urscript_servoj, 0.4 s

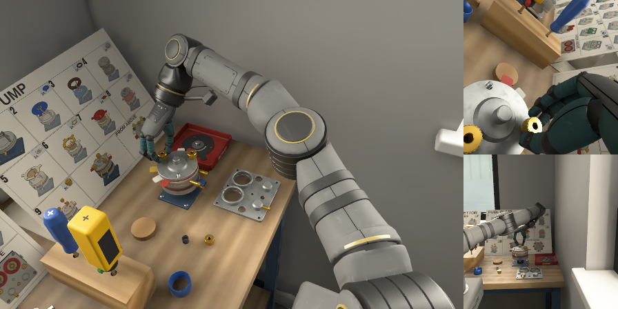R joints -125 -79 -104 34 -36 93 -91, 534 -233 108, 0 -1 -100, 33 94 -1, 17, tips 13 25 105, 20 55 105, 5 54 105. Torso joints 572. Base. Camera 143 204 638, 33 -64 -69, -90 -43 -3
servoj([-2.1823, -1.3730, -1.8132, 0.6014, -0.6207, 1.6156, -1.5860])
rq_move(201)
set_thumb([0.013, 0.025, 0.105])
set_index([0.020, 0.055, 0.105])
set_middle([0.005, 0.054, 0.105])
set_torso([0.572])
set_base([0.000, 0.000, 0.0000])

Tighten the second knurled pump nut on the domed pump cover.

servoj([-2.1819, -1.3728, -1.8134, 0.6024, -0.6205, 1.6148, -1.5850])
rq_move(255)
set_thumb([0.013, 0.030, 0.103])
set_index([0.020, 0.050, 0.105])
set_middle([0.005, 0.050, 0.104])
